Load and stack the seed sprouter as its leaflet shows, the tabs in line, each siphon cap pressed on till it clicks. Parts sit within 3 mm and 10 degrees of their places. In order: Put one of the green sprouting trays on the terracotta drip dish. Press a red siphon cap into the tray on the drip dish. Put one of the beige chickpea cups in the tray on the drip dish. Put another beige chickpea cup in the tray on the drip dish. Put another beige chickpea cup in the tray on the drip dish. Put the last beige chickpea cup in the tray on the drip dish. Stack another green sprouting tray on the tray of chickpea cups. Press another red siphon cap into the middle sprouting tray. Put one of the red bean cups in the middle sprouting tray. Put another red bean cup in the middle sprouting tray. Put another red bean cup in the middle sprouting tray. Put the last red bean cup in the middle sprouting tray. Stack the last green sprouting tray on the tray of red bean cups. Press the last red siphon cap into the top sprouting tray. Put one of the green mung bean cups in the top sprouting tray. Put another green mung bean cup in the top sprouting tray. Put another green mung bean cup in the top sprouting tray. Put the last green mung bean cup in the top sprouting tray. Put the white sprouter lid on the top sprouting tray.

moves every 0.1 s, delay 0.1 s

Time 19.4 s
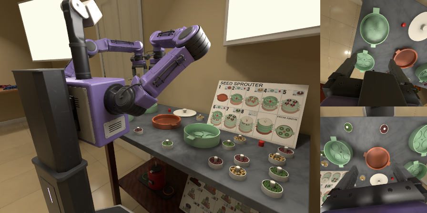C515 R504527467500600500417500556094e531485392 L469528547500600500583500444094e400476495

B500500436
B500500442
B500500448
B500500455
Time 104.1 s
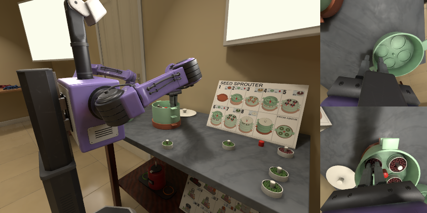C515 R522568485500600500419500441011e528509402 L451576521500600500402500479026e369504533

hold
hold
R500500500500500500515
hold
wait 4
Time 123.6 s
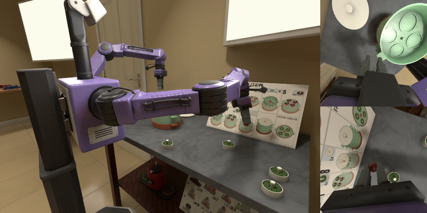C515 R601570426526596494476500403021e538524362 L500544520499600496465496406022e420480511

R446470537 L451519529503500500500
R445472538 L461527523
R444474539 L473530515
R444476539e497481522 L485527508501500500500
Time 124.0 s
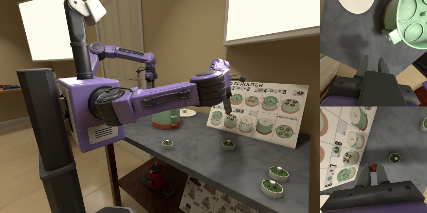C515 R584560438526596494476500403021e537518364 L485550529500600499465499406032e404479517

R444477539 L493520504
R443478539
R443478539
R442479539e490477532
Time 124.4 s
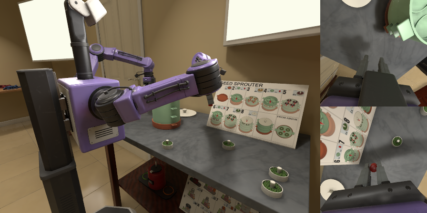C515 R566552451526596494476500403021e536511372 L482557530500600500465500406032e402480520

R442479539e488478534
R443481539e486479536
R443482540e483479538
R442484540
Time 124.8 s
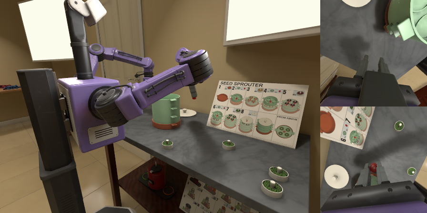C515 R547545464526596493476500403021e532503383 L482557530500600500465500406032e402480520

R442485540
R441488540
R441493540e473488541
R442499540e472493542
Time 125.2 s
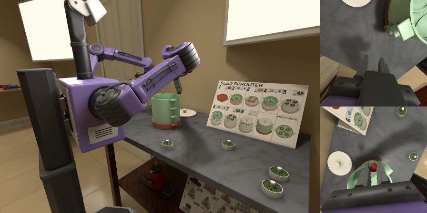C515 R528541477526596493476499403021e524496396 L482557530500600500465500406032e402480520

R449511535e477501537
R462525526e486508528 L500500500
R476532516e496513518
R489531507
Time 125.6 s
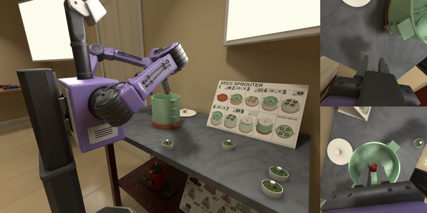C515 R512545488526596493476499403021e516495409 L482557531500600500465500406032e402480520

R497523502
R499513500
hold
hold
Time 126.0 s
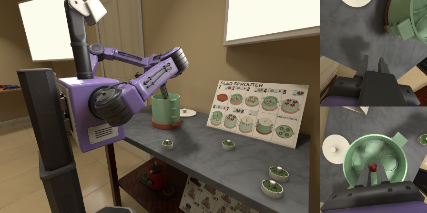C515 R511552489525597493476500403021e517498412 L482557530500600500465500406032e402480520

R500500500
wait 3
R500501500
R500503499
R500506499
R500507499
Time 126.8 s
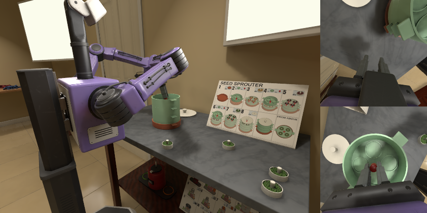C515 R510553489525597493476500403021e517499412 L482557530500600500465500406032e402480520

R500507499
R500507500
R500507500
R500508500
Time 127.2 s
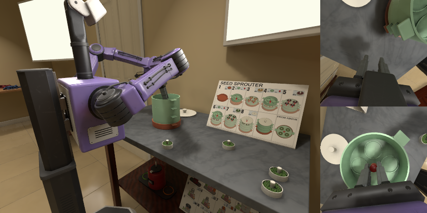C515 R511555489525597493476500403021e518499412 L482557530500600500465500406032e402480520

R500508500
R500508500
R501507500
R501507500
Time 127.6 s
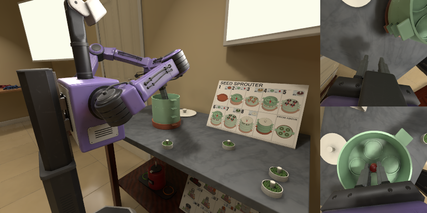C515 R510558489525597493476500403021e518501412 L482557530500600500465500406032e402480520

R500507500
R500509500
R500511500
hold
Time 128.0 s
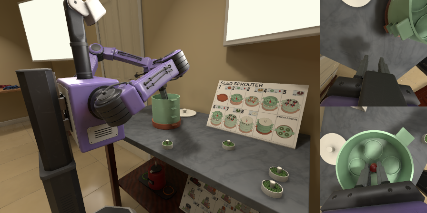C515 R511558489526596494476500403021e518501412 L482556530500600500465500406032e402480520

R500510500
hold
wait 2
R500504500e503506500
R500500500500500501515e502503499
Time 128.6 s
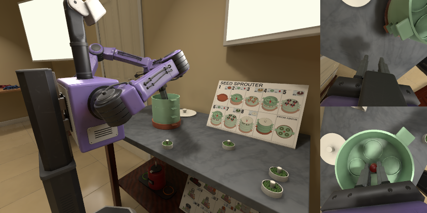C515 R511559489526596494476500403021e519501412 L482557530500600500465500406032e402480520

R500499500
hold
hold
hold
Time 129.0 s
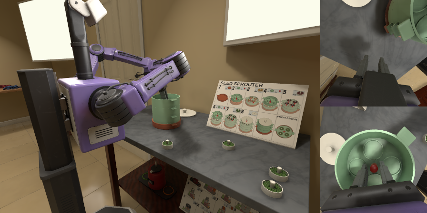C515 R511559489525597494476500403036e519502412 L482557531500600500466500406032e402480520

hold
R501499500
R500491500
R500480499 L500499499
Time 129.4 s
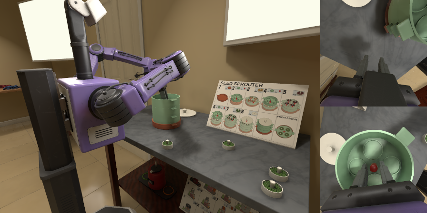C515 R511559489525597494476500403036e519502412 L482557531500600500465500406032e402480520

R501464498 L499491497500501500500
R504452495e492480493 L498482491499502500500
R515453483500501502500 L495475476498506499500
R526463470501502503500 L492473458497510497500
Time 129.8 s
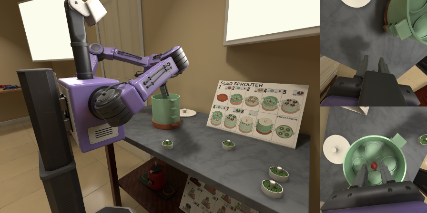C515 R511549489525597494476500403036e517497410 L482555530500600500465500406032e401480519

R537481458501503504500 L490478442496513497500e478491494
R542496452501503504496e529505450 L489486433496515496500
R544509450501503505500 L490494429495517496500
R544517450501503505500 L491500428494518496500
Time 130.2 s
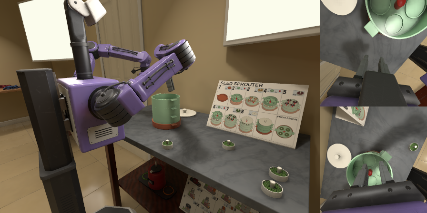C515 R521540477522597495474501404032e523494398 L479547514503600496453498412032e395477517

R543522451501504505500 L494504427494518496500
R542525451501504504500e521525449 L497506426494518496500
R542527452501503504500e518529451 L502509426494518496500
R542528452501503504500 L506511427494519496500
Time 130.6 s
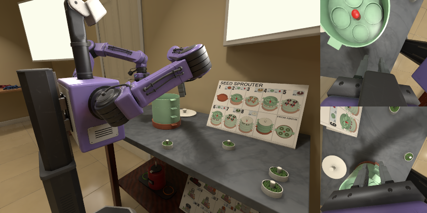C515 R535546461516599496470501405032e531500380 L477547490507599490436496423032e393475515

R542529453501503505500 L512513428493519496500
R541529453500503505500 L516514429493519495500
R540530453500503504500 L522515430493519495500e547504490
R541530454501503504500 L526516432493518495500e551507487
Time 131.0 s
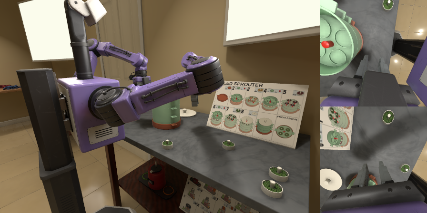C515 R549556446511599497467501406032e535510364 L480551467508598482421495438032e403474512

R541530454501503504500 L530518434494518495500e556511484
R541531454501503504500 L533519436494518495500
R540531454501503504500 L536522438494517495500
R539531455501503504500e494522472 L538524441494517495500
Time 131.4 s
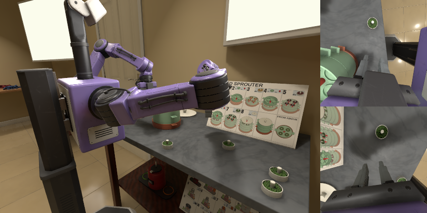C515 R562565430506600498464500407032e534518352 L489557445508596474410496456032e420476506

R535530459501503503500 L538529444494516495500
R531527464501503503500 L538533448494515495500
R523523474 L532537456495512496500
R516518482 L526538465496510497500
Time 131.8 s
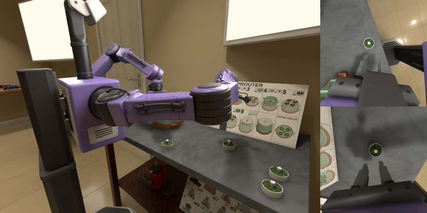C515 R574575417501600500461500408032e532524344 L501566427507594467403498474032e438485498

R508511491 L517534477
L510528487498503498500
L504518494
hold
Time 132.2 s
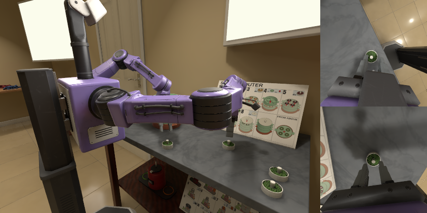C515 R578580412500600500460500409032e532526342 L508577418505593464402499483032e449494492

hold
hold
hold
L501506501
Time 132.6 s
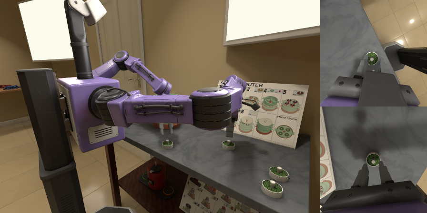C515 R578580412500600500460500409032e532526342 L508579417506593463402500483032e449495491

L501513502
L501521502
L501524501
L500523501
